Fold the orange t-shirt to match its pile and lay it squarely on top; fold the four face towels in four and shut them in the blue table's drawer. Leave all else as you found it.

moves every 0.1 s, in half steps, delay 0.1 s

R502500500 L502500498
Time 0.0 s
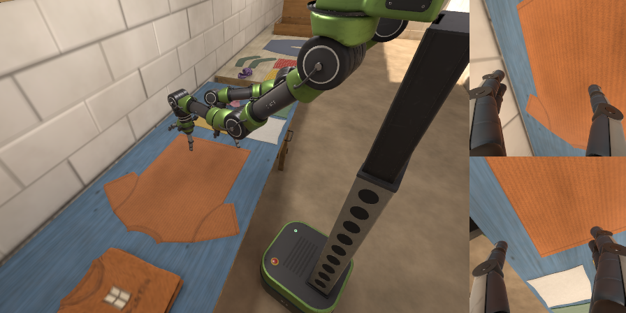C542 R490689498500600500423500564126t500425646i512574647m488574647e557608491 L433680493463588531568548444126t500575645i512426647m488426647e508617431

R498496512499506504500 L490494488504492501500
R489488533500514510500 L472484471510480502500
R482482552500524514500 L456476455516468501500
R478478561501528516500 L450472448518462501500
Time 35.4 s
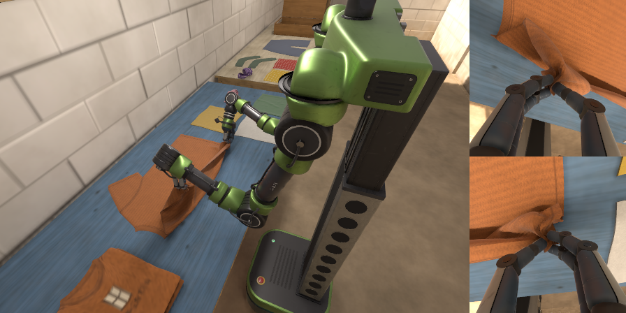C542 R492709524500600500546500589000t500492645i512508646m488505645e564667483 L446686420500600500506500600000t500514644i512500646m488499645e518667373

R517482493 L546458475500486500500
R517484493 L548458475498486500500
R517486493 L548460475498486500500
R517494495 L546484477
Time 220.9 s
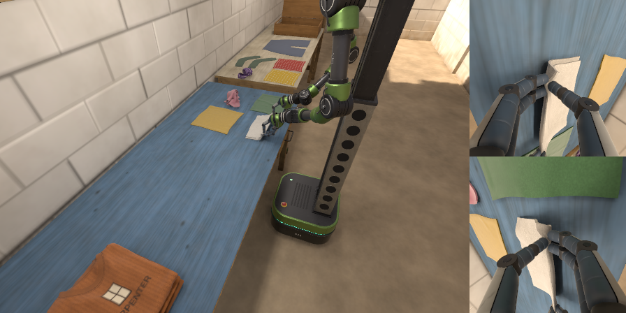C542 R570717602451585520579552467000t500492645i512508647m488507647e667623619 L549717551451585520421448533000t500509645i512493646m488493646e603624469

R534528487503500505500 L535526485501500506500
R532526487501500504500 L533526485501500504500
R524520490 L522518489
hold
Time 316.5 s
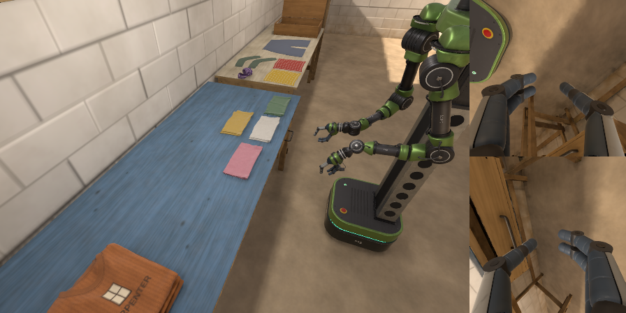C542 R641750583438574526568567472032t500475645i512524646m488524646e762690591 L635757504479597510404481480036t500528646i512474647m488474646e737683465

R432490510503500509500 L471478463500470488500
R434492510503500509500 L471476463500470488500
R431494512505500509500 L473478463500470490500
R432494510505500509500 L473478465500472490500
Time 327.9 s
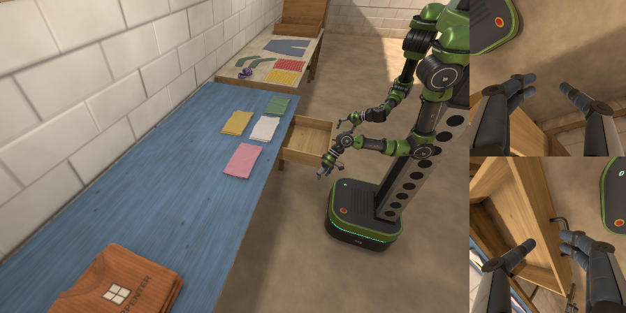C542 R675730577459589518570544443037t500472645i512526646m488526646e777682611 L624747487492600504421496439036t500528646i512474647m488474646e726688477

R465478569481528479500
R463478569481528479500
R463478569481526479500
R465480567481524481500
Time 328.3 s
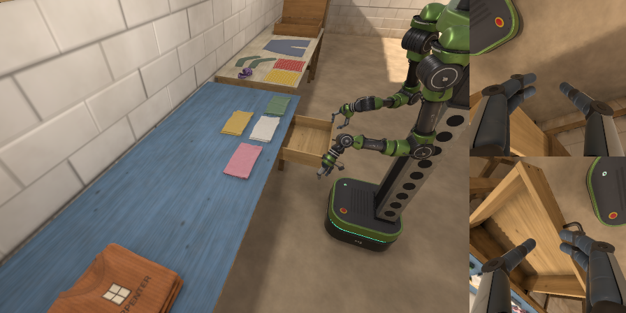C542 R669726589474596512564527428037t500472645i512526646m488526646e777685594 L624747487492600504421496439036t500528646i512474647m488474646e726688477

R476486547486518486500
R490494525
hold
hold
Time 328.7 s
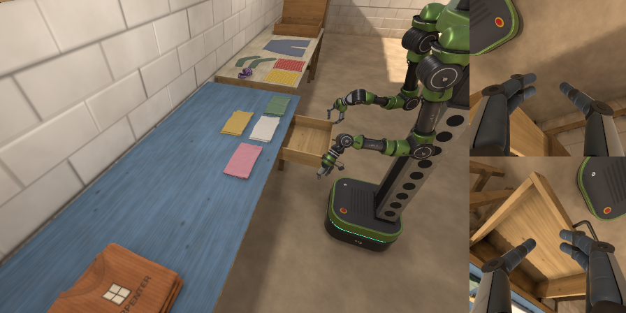C542 R666724595481598507559518421037t500472645i512526646m488526646e771688588 L624747487492600504421496439036t500528646i512474647m488474646e726688477

hold
hold
R500496500 L500496500
R500484500e500482500 L500484500e500484500
R500468500e500466500 L500468500e500466500
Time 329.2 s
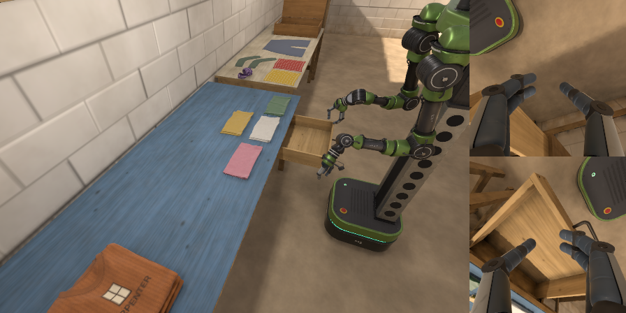C542 R666723595481598508559518421037t500472645i512526646m488526646e771687588 L624746487492600504421496439036t500528646i512474647m488474646e726688477

R500454500e500450500 L500454500e500452500
R500444500e500448500 L500444500e500448500
R500440500e498448500 L500440500e500448500
R500442500e500448500 L502442500e500448500
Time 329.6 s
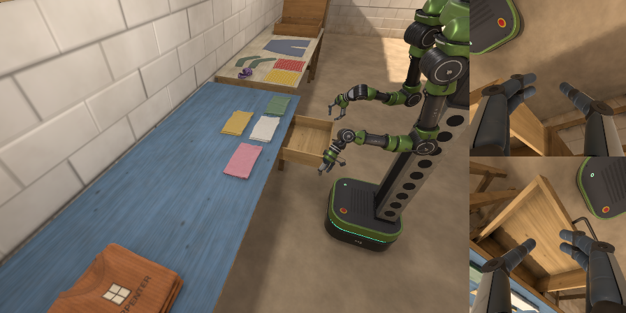C542 R666714595480598508559518421037t500472645i512526646m488526646e771679588 L624736487492600504421496439036t500528646i512474647m488474646e726679477

R500448500e500448500 L502448500e500448500
R500450500e502448500 L502450500e500448500
R500450498e502448500 L500450500e500448500
R500450498e502448500 L500450500e500448500
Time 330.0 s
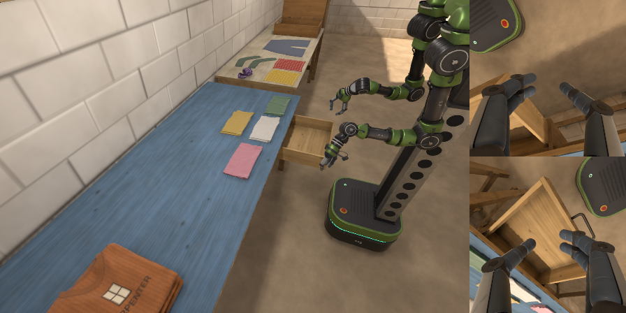C542 R666704595480598508559518421037t500472645i512526646m488526646e771670588 L624727488492600504421496439036t500528646i512474647m488474646e726670477

R502450500e502448500 L500450500e500448500
R502450500e502448500 L500450500e500448500
R502450500e502448500 L500450500e500448500
R500450500e500448500 L500450500e500448500
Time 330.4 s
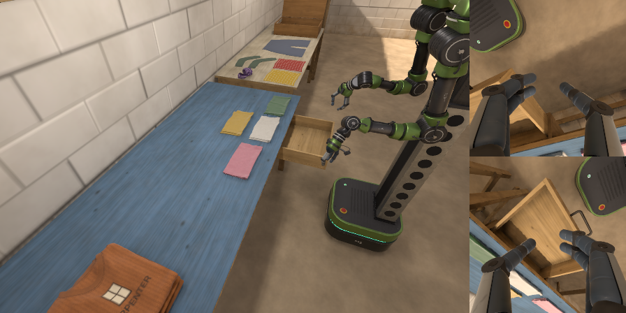C542 R666695595480598508559518421037t500472645i512526646m488526646e771660588 L624718488492600504421496439036t500528646i512474647m488474646e726661477

R500450500e500448500 L500450500e500448500
R500450500e500448500 L500450500e500448500
R500454500e502448500 L500452500e500448500
R500462500e504448501 L500462500e500448500
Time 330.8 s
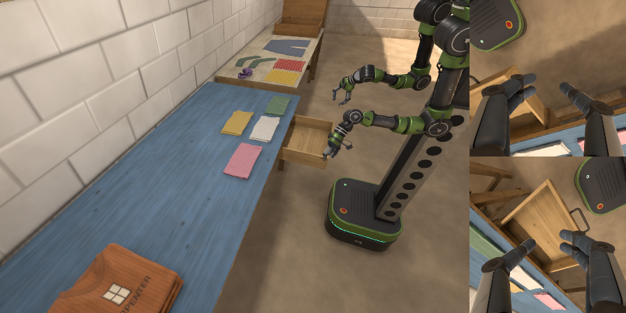C542 R666686595480598508559518421037t500472645i512526646m488526646e771651588 L624709488492600504421496439036t500528646i512474647m488474646e726652477

R500474500e504460501 L502476500e500460500
hold
hold
L500500500
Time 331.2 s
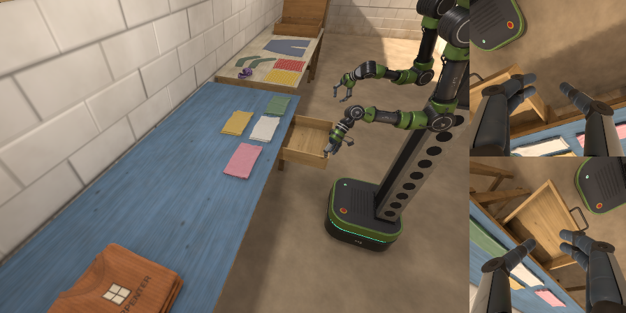C542 R666683595480598508559518421037t500472645i512526646m488526646e771646588 L624706488492600503421496439036t500528646i512474647m488474646e726647477

hold
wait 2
B502500500
B509499500
R500502500 B519497500
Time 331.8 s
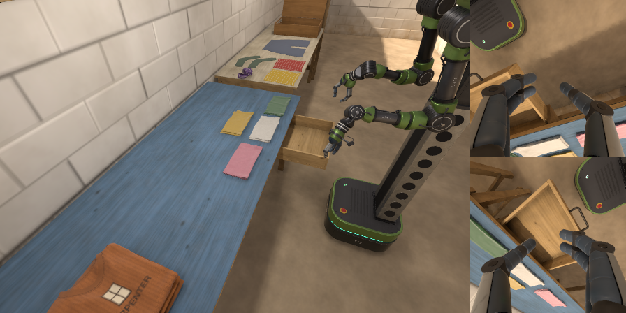C542 R665683595480598508559518421037t500472645i512526646m488526646e770646589 L623705488492600504421496439036t500528646i512474647m488474646e725647477

B531495499
B542493499
B550492499
B556491500
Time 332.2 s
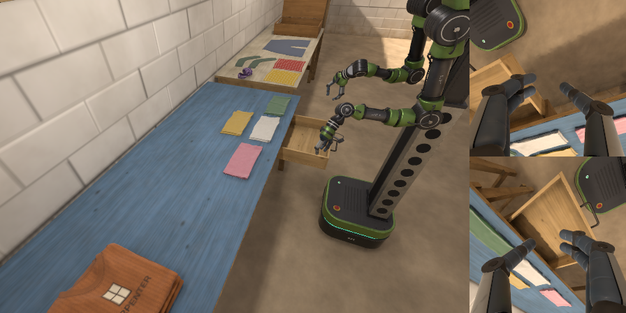C542 R651683604480598508559518421037t500472645i512526646m488526646e756646597 L609705497492600504421496439036t500528646i512474647m488474646e711647486

B560491499
B562491499
B560491499
B557491499
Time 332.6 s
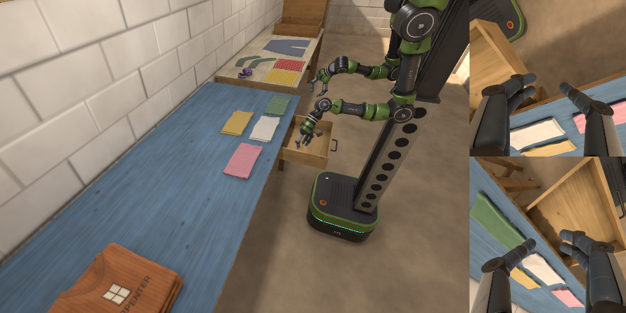C542 R629683617481598508559518421037t500472645i512526646m488526646e734646610 L586705510492600504421496439036t500528646i512474647m488474646e689647499

B552492499
B544494499
B534495500
B523496500
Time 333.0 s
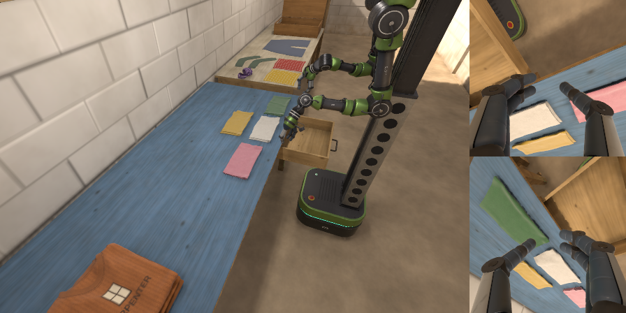C542 R612683628481598508559518421037t500472645i512526646m488526646e718646620 L570706521492600503421496439036t500528646i512474647m488474646e672647509

B512498500
hold
L505500497
hold
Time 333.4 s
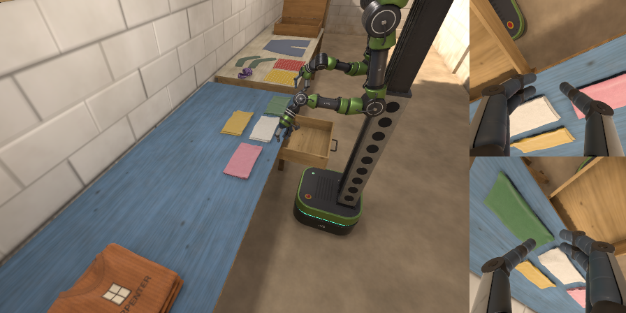C542 R611683629480598508559518421037t500472645i512526646m488526646e716646622 L568705522492600504421496439036t500528646i512474647m488474646e670647510

hold
hold
hold
hold
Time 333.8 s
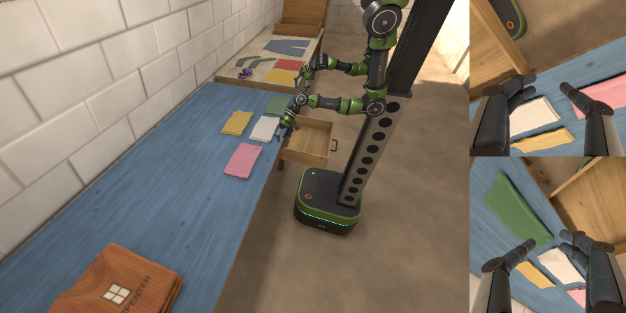C542 R610683629481598508559518421037t500472645i512526646m488526646e716646622 L567705522492600504421496439036t500528646i512474647m488474646e670647510

hold
R486514510498514498500t500496500i500504500m500504500 L492502527500492500500t500504500i500496500m500496500
R470526522494528497500 L483504556500486498500
R459534532493540495500t500497500 L475506579499480496500t500503500
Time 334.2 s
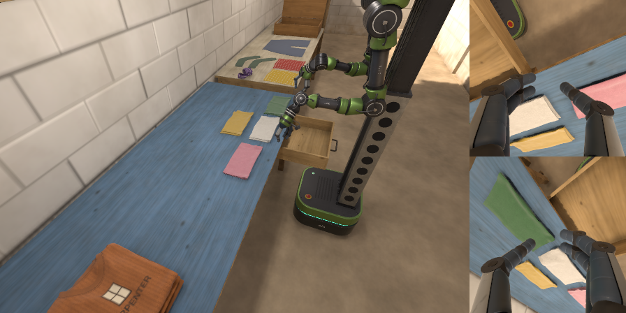C542 R609685630482598508553517417042t500470645i512529646m488529646e712647621 L567705526492600503423496437042t500530646i512471647m488471646e667648510

R456536536493544495500 L475506585499478496500
R456536534493544493500 L475504585499478496500
R456536534493544495500 L477504583501478496500
R458536534493542495500 L477504583501478496500
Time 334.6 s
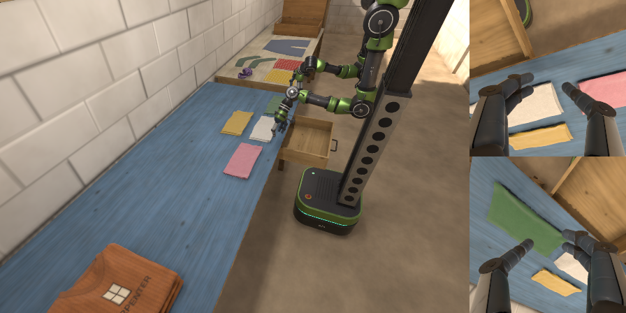C542 R601691636487599507530511405044t500469645i512530646m488530646e698650618 L562706540494600501432497427044t500531646i512470647m488470646e654650512

R458536534495542495500 L477504583501478496500
R458536534495542493500 L475504583501478496500
R456536534493544493500 L475504583501480496500
R457536532493544495500 L477504583501480496500
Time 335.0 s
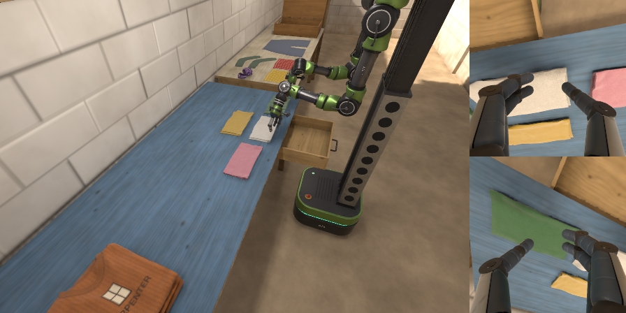C542 R593697642493600506505506400044t500469645i512530646m488530646e684650618 L558707555496600501442498419044t500531646i512470647m488470646e641650520

R457536532493544495500 L477504583501478496500
R459536532493542495500 L477504583501478496500
R458536534493542495500 L475504583501478496500
R458536534493542495500 L475504583501478496500
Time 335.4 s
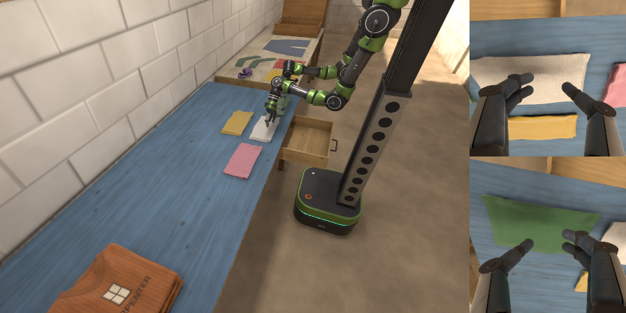C542 R586703648497600503480502402044t500469645i512530646m488530646e670648620 L554707569498600500453499412044t500531646i512470647m488470646e629648530

R461534532495540495500 L478504577501480496500
R474522522497528495500 L485502554501486496500
R488512512
L501500506500498500500
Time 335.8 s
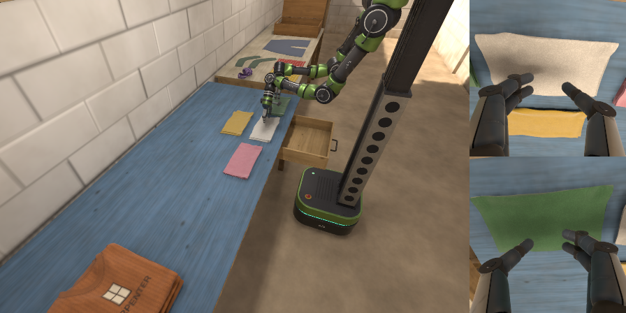C542 R580708652500600500462500408044t500469645i512530646m488530646e659645623 L550708580500600500462500408044t500531646i512470647m488470646e621644539

R502500498
hold
hold
hold
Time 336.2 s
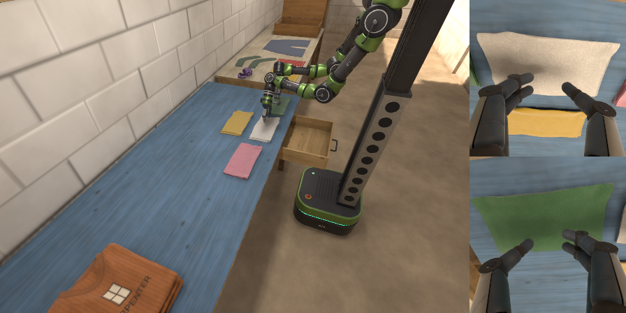C542 R580708652500600500462500408044t500469645i512530646m488530646e658645623 L550708580500600500462500408044t500531646i512470647m488470646e621644539

R502520500
R504536501
R506552501500502502500
R506554503
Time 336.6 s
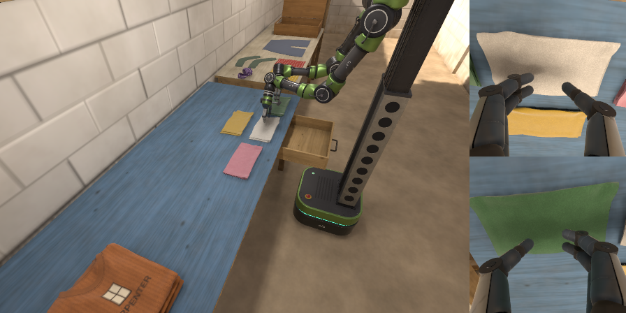C542 R581713652500600500462500408044t500469645i512530646m488530646e658645623 L550708580500600500462500408044t500531646i512470647m488470646e621644539

R506556503
R506552503
R504542503
R502530500
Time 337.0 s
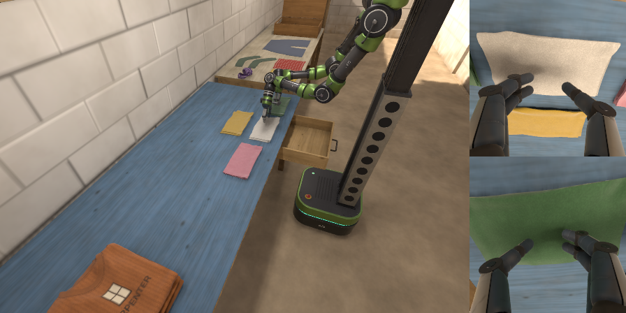C542 R581722653500600500461500408044t500469645i512530646m488530646e657645623 L550708580500600500462500408044t500531646i512470647m488470646e621644539

R502522500
R502518500
hold
R502508498
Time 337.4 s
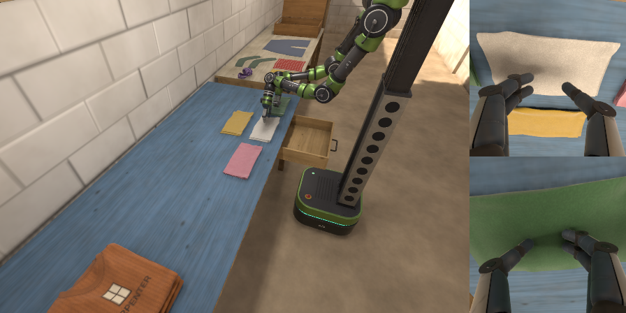C542 R581724653499600500461500408044t500469645i512530646m488530646e656644623 L550708580500600500462500408044t500531646i512470647m488470646e621644539

hold
Ri500500501m500500501
Ri500500501
Rt500504500i500497501m500497501
Rt500505500i500495500m500495500
R502506500m500495500
Rt500505500i500495500m500494500
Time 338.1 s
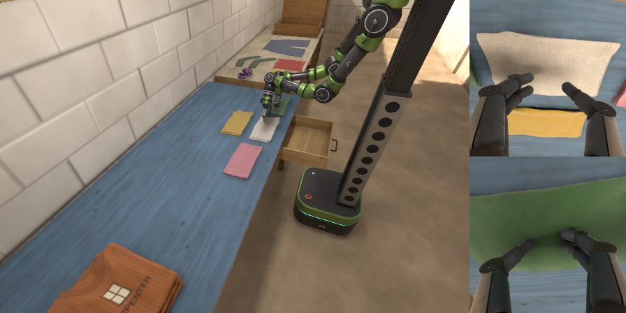C542 R581724653499600500461499408039t500472645i512528647m488528647e656644623 L550708580500600500462500408044t500531646i512470647m488470646e621644539

Rt500505500i500495500m500495500
Rt500505500i500495500m500495500
Rt500505500i500495500m500495500
Rt500505500i500495500m500495500
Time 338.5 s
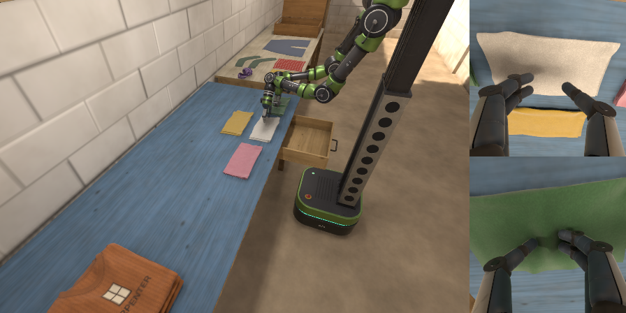C542 R581724653499600500461499408030t500476645i512524646m488523647e656644623 L550708580500600500462500408044t500531646i512470647m488470646e621644539

Rt500505500i500495500m500495500
Rt500505500i500495500m500495500
Rt500505500i500495500m500495500
Rt500505500i500495500m500495500
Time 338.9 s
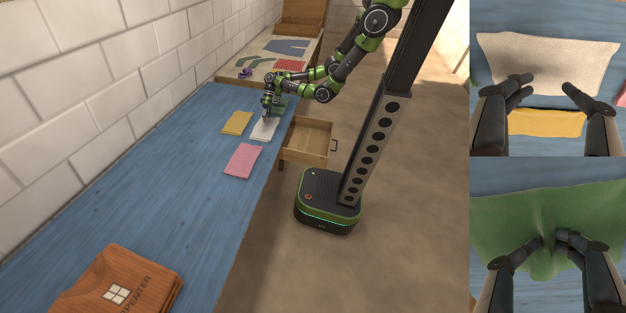C542 R581724653499600500461500408020t500481645i512519646m488518647e656644623 L550708580500600500462500408044t500531646i512470647m488470646e621644539

Rt500505500i500495500m500495500
Rt500505500i500495500m500495500
Rt500506500i500495500m500495500
Rt500504500i500495500m500494500
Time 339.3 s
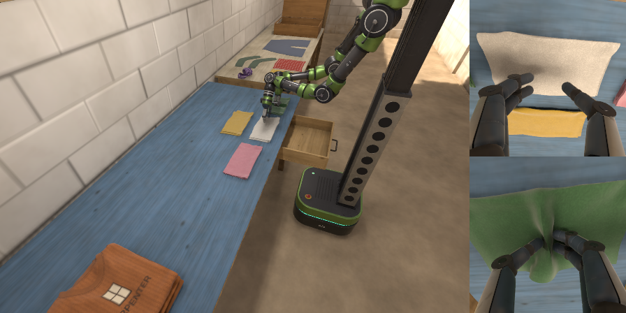C542 R581724653499600500461500408012t500485646i512515647m488514647e656644623 L550708580500600500462500408044t500531646i512470647m488470646e621644539

Rt500501499i500494499
Ri500493499m500493499
Rm500493499
Ri500494499m500498499
Rt500504499i500497499m500496499
Rt500510496i500493497m500492497
Rt500515494i500489495m500488495
Rt500517493i500488495m500487494
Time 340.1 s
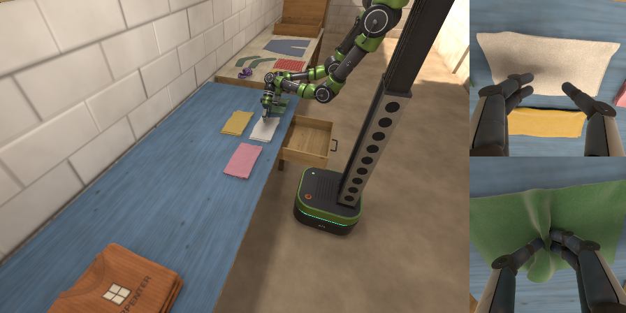C542 R581724653499600500461500408007t500486645i512511646m488510647e656644623 L550708580500600500462500408044t500531646i512470647m488470646e621644539

Rt500515493
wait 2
R504492499t500514494
R504478499
R504466501
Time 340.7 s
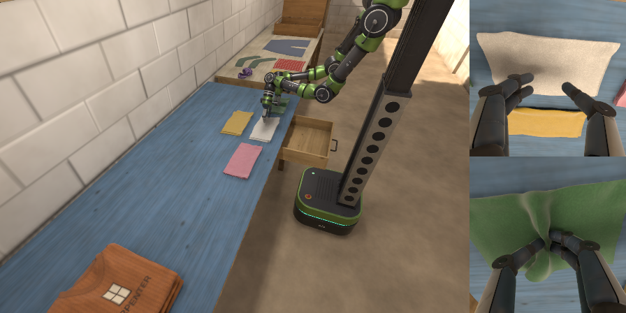C542 R581723653499600500461500408005t500487645i512510646m488509646e657645623 L550708580500600500462500408044t500531646i512470647m488470646e621644539

R502460500
R502458500
R502458498
R502460498
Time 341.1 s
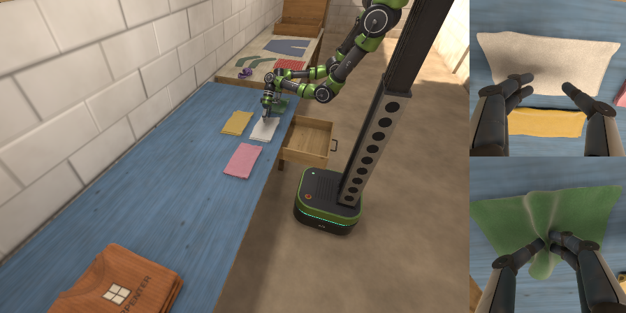C542 R581717653499600500461500408005t500487645i512510646m488509646e659645623 L550708580500600500462500408044t500531646i512470647m488470646e621644539

R502462498
R502474500
hold
hold
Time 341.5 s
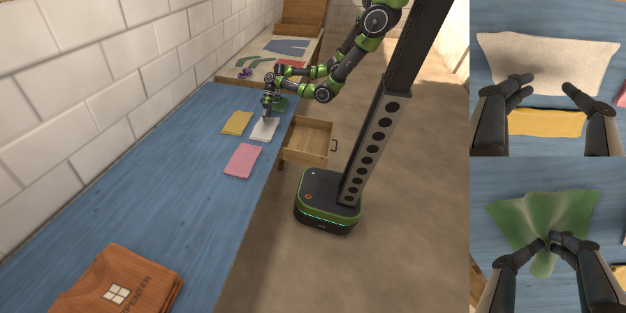C542 R581711653499600500461500408005t500487645i512510646m488509646e659646623 L550708580500600500462500408044t500531646i512470647m488470646e621644539

R500500498
hold
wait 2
R502500498
hold
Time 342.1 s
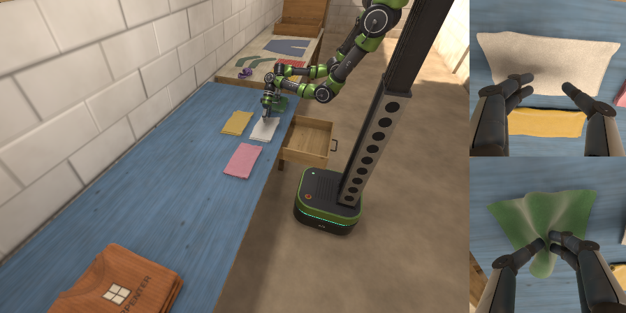C542 R581710653499600500461500408005t500487645i512510646m488509646e659646623 L550708580500600500462500408044t500531646i512470647m488470646e621644539

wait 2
R502482498500498500500
R502462498
R502446498500496500500
R502444498500496500500
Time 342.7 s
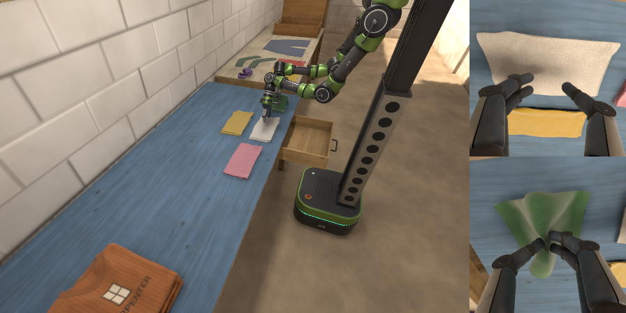C542 R581705653499600500462500407005t500487645i512510646m488509646e660646623 L550708580500600500462500408044t500531646i512470647m488470646e621644539

R502444500500496500500
R502444500500494500500
R502450500500488500500
R504456499500478500500
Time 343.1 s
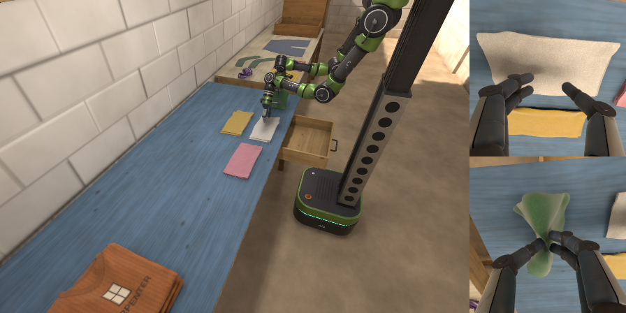C542 R581695653499600500466500406005t500487645i512510646m488509646e661646622 L550708580500600500462500408044t500531646i512470647m488470646e621644539

R507462497500472500500
R509462497500470500500
R509462497500470500500
R507464497500470500500
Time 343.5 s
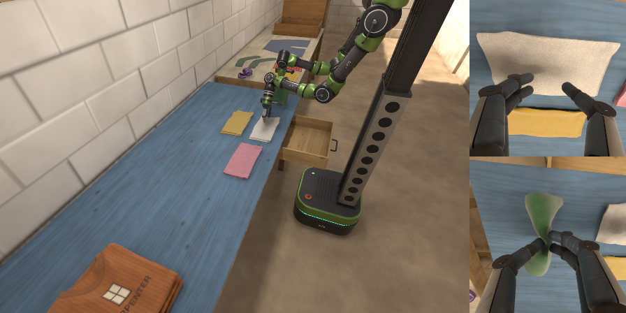C542 R583688653499600500482499402005t500487645i512509646m488508646e664647622 L550708580500600500462500408044t500531646i512470647m488470646e621644539

R505476497502478500500
hold
hold
R502500498500500500500
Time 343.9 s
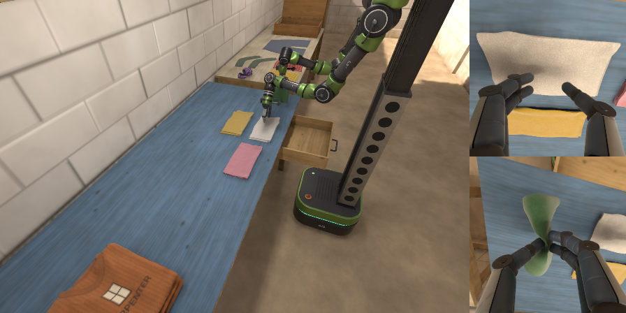C542 R583685652499600500492500400004t500487645i512509646m488508646e665647622 L550708580500600500462500408044t500531646i512470647m488470646e621644539

hold
hold
hold
hold
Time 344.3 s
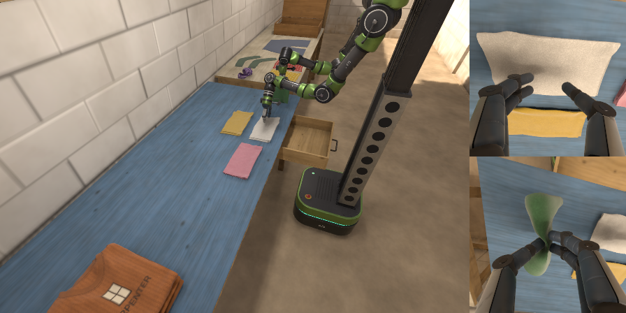C542 R583685652500600500492500400004t500487645i512509646m488508646e665647622 L550708580500600500462500408044t500531646i512470647m488470646e621644539

hold
hold
hold
hold
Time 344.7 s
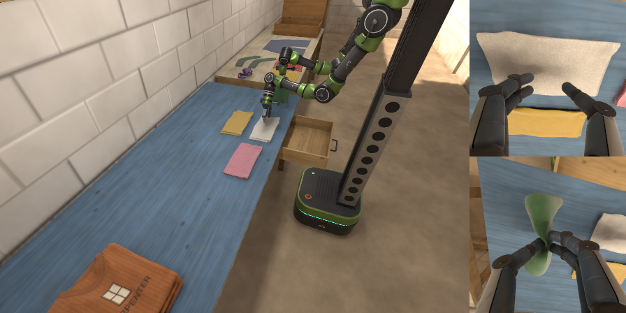C542 R583685652500600500491500400004t500487645i512509646m488508646e665647622 L550708580500600500462500408044t500531646i512470647m488470646e621644539

hold
L503520496
L505538497
L505552495
